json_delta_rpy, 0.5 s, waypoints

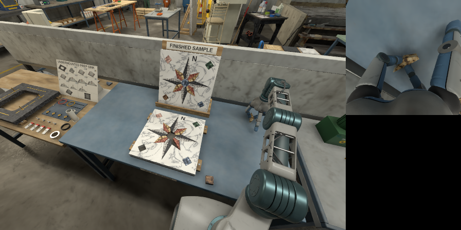R 760 -144 28, 5 0 -100, -6 100 0, 13, tips 0 -16 157, 120 0 141, 0 17 157, -120 0 142. Base. Camera 16 187 693, 65 21 -73, 30 -95 0

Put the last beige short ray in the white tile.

{"arm": {"position": {"x": -20.9, "y": 25.3, "z": 46.6}, "rotation": {"roll": 0.4, "pitch": 0.1, "yaw": -7.0}, "grip": 0.00, "thumb": {"thumb_x": 0.0, "thumb_y": 9.1, "thumb_z": -4.6}, "index": {"index_x": -13.1, "index_y": 0.0, "index_z": 9.9}, "middle": {"middle_x": 0.0, "middle_y": -15.5, "middle_z": -8.0}, "ring": {"ring_x": 13.1, "ring_y": 0.0, "ring_z": 9.8}}, "base": {"forward": 0.2, "left": 0.0, "turn_left": 0.0}}
